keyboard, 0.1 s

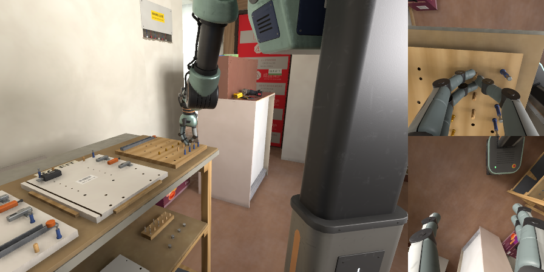R 601 113 924, 0 100 0, -99 0 -16, 126, tips 0 -75 146, 12 74 147, -12 74 147. L -78 343 1037, -4 99 10, 88 9 -46, 0, tips 0 7 145, 12 -9 148, -12 -3 144. Base. Camera 393, 0 29 96, 100 0 0

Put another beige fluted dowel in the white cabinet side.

-
